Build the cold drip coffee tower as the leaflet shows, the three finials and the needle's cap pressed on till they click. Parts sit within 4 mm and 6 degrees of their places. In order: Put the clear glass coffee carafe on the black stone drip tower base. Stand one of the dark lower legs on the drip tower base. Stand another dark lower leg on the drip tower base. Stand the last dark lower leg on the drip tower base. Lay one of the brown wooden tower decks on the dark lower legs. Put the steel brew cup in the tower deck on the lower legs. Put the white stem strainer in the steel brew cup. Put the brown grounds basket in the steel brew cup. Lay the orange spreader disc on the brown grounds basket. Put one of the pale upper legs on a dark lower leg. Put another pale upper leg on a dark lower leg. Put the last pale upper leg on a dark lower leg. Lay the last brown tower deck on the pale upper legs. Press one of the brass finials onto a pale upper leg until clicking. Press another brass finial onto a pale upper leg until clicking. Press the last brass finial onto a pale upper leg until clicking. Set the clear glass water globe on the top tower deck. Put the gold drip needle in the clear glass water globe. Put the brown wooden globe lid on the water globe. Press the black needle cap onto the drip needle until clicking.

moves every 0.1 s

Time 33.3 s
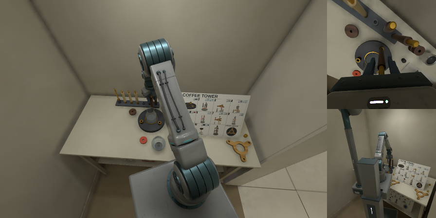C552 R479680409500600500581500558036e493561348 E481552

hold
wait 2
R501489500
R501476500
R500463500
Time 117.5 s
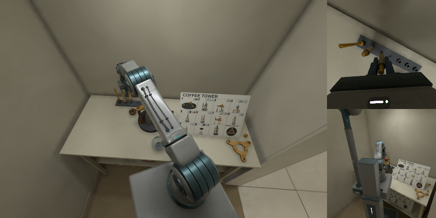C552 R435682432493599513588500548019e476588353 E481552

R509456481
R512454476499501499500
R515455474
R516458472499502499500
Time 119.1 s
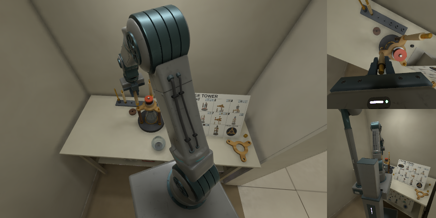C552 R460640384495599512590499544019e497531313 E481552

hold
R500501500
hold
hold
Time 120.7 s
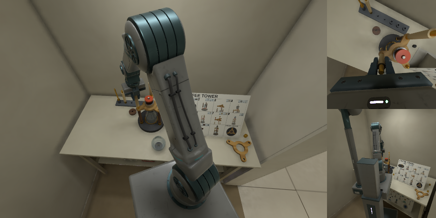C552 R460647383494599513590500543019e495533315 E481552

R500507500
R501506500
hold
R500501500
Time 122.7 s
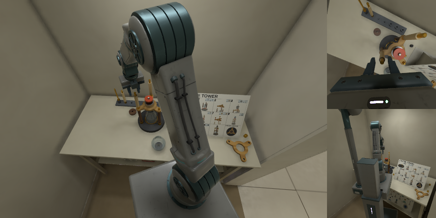C552 R459634384494599514590500543036e498530311 E481552

R495482512500499500500
R489488522501499501500
R483491531
R477500537502499501500
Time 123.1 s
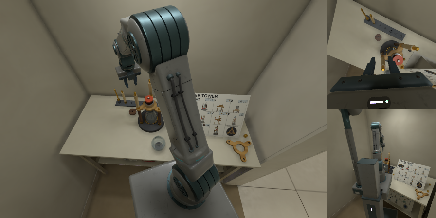C552 R455629392493599514590500544036e496532314 E481552

R472510539503499501500
R469521538503499501500
R468529537503499501500
R468534537503498502500
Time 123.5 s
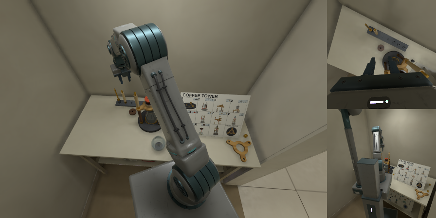C552 R441637409492598518589499546036e487543327 E481552

R469536536503498502500
R471537535504499502500
R472539533504499502500
R473542531503499502500
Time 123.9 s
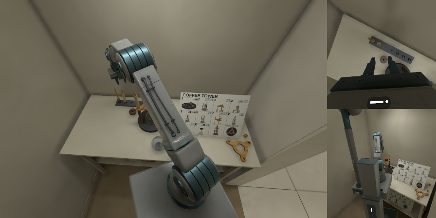C552 R431650422489597521588499547036e479561340 E481552

R476543529503499502500
R480541525
R485537519502499501500
R490530512
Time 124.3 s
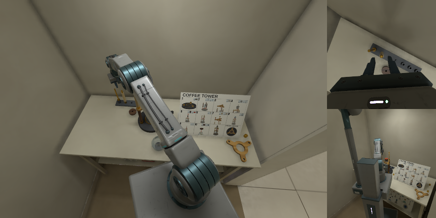C552 R422667432488596523587500548036e473581348 E481552

R495523506
R498512502
hold
hold
R500501500
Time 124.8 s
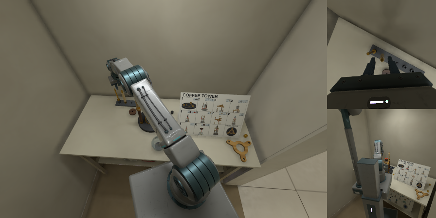C552 R421672434487596524587500549036e472586350 E481552

R500503500
R501511501
R501521501
R501531501
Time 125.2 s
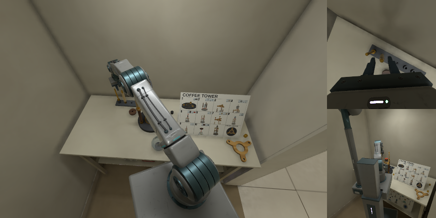C552 R421676434487596524587500549036e472588351 E481552

R500536500
R501533499
R500527500
R500519500
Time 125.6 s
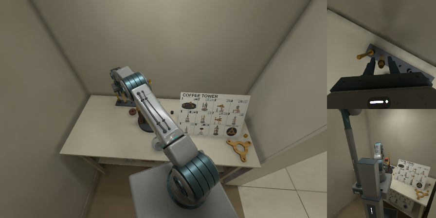C552 R421689434487596524587500549036e471596352 E481552

R500515500
R500508500
hold
hold
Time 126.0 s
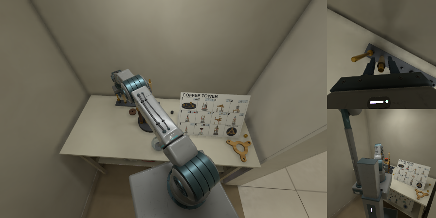C552 R421693434487596524587500549036e470599353 E481552

R500501500500500500464
hold
hold
hold
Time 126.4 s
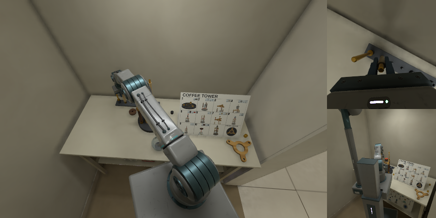C552 R421693434487596524587500549019e470599353 E481552

R501499500
R501489500
R500477500
R501463499
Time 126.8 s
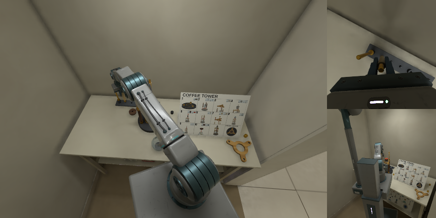C552 R421687434487596524587500549019e471596352 E481552

R502454499
R506449496500501500500
R510449493
R514450489500501500500
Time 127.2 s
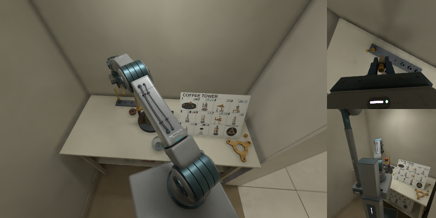C552 R423668433487596524588500548019e474580348 E481552

R519452486
R524455482
R527459479500501500500
R530463476
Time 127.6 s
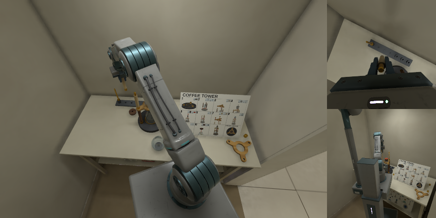C552 R434647424487596525588500547019e481560340 E481552

R533465475
R535467473499501499500
R535469472
R535472471499501500500
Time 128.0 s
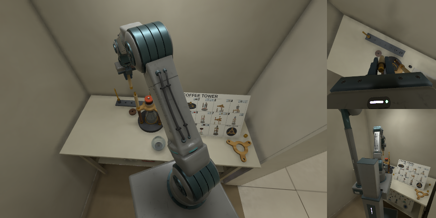C552 R448633413488596525589500546019e491543328 E481552

R535474469
R534480467500501500500
R534487466
R537493467499501499500
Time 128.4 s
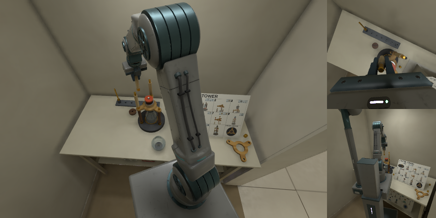C552 R463625399488596525589500545019e501531315 E481552

R542497468499501499500
R545501470
R545506472500501500500
R540513476
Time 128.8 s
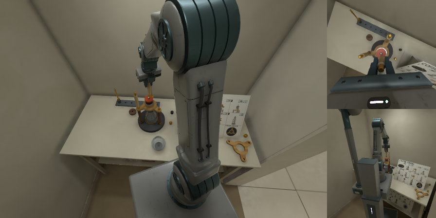C552 R481626387488596526590500543019e511524303 E481552

R533520481
R525526486
R519528490
R512526494500501500500
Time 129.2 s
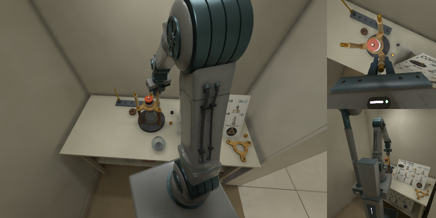C552 R491636381488596525590500543019e514523301 E481552

R507521497
R503512499
hold
R500501499
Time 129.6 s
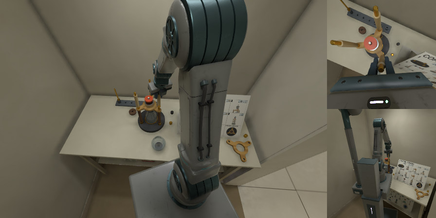C552 R492640381488596525590500543019e514524304 E481552

hold
hold
R499503500
R499505500499500499500
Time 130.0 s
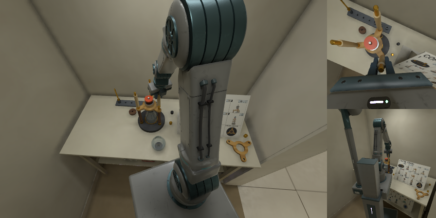C552 R492641381488596525590500543019e514524304 E481552

R499507500
R499507500
R500506499
R500506500
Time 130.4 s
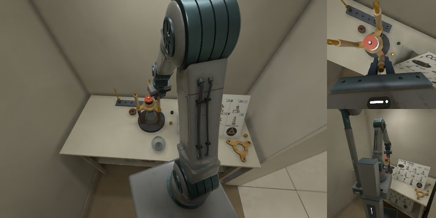C552 R491643381489596524590499543019e513525306 E481552

R500506500
R500507500
R501507500
R501506500
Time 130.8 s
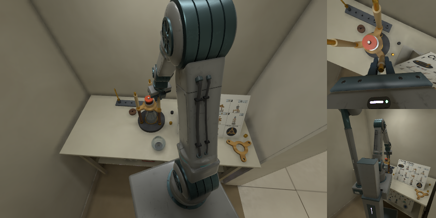C552 R492646381489596525590499543019e512526308 E481552

R500506500
R500506500
R500507500
R500506500
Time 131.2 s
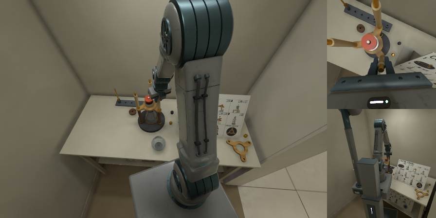C552 R492648381489596525590499543019e512526309 E481552

R500504500
R500501500
hold
hold
hold
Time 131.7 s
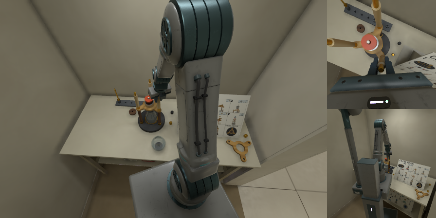C552 R492648381489596525590499543019e512526309 E481552

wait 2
R500501500500500500540
R500501500500500500540
R500501500500500500540
R500501500500500500540
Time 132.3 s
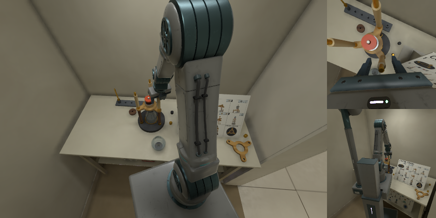C552 R491648381489596525590499543059e512526309 E481552

R500501500500500500540
R500501500500500500540
R500501500500500500527
hold
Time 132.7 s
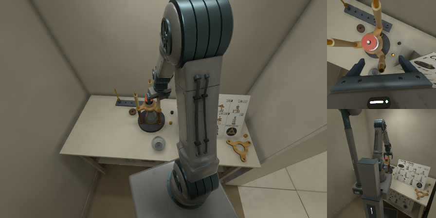C552 R491648381489596525590499543110e512526309 E481552

hold
hold
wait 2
R501489500
R501476500
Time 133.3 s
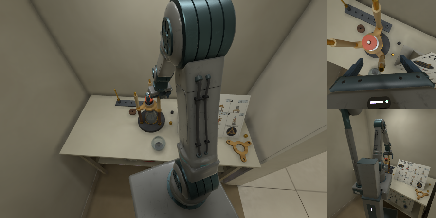C552 R492644381489596525590499543110e513526308 E481552

R502467499
R504468498500500501500
R512480496
R522495493
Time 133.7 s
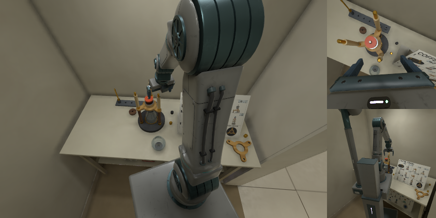C552 R495634380488596525590500543110e516522299 E481552

R536509489499503499500
R547517486499507499500
R552522484498511499500
R552524484498514499500
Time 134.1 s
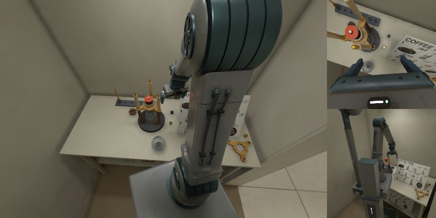C552 R514640374492597524595500532110e520522297 E481552

R552525485497516499500
R552526486497517499500
R551526487497518500500
R550527488497519500500
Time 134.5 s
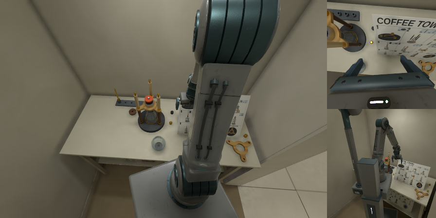C552 R533649369497598522599500511110e524523303 E481552

R549527489496519500500
R549527489496518499500
R548525489497518500500
R547524487497519500500
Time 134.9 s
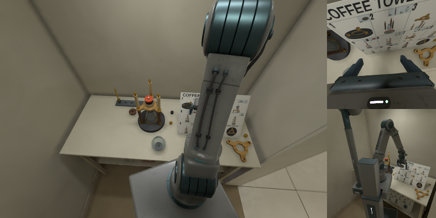C552 R555661363503599516598501481110e530528313 E481552

R546524487497519500500
R546524487497519501500
R546523486497518501500
R546523485497518501500
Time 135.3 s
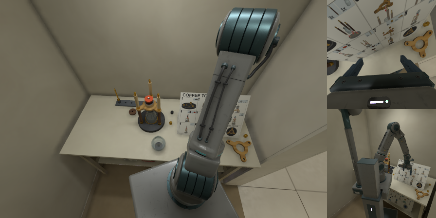C552 R572669358505599511591500458110e541534322 E481552

R546523484497519501500
R547524484497519502500
R547525483497519502500
R547526483498518502500
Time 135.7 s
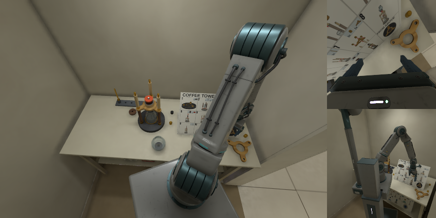C552 R594680351504600504574500432110e555542329 E481552

R546527482498518502500
R547528481498517502500
R545529480498516502500
R543530480499515501500
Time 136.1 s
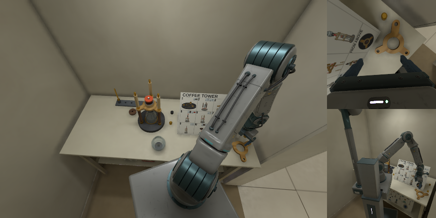C552 R613692342501600501555500417110e570554332 E481552

R537530482499513501500
R530528486499510501500
R520523491
R512518495
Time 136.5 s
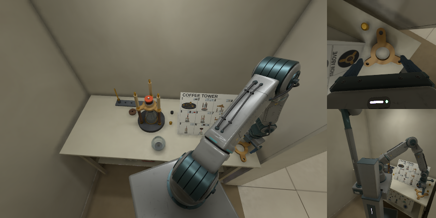C552 R624702337500600500545500411110e582566332 E481552

R505511498
hold
R500501500
hold
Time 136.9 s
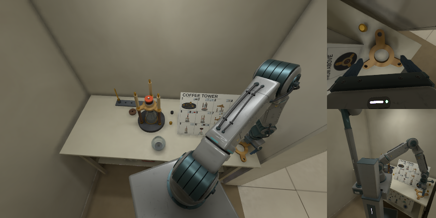C552 R625704337500600500545500411110e584568332 E481552

hold
hold
R499510500500501500500
R499519500
R499523500
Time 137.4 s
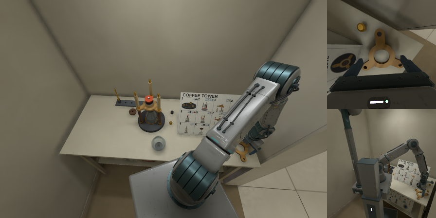C552 R625707337500600500545500410110e586571332 E481552

R500521500
R499517500
R500513500
R500507500
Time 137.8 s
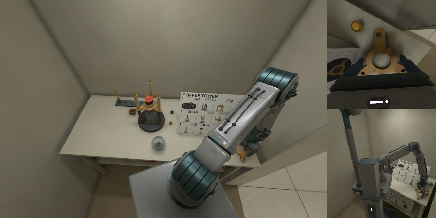C552 R625714337500600500544500410110e589576333 E481552

hold
R500501500
hold
R500501500500500500460
R500501500500500500460
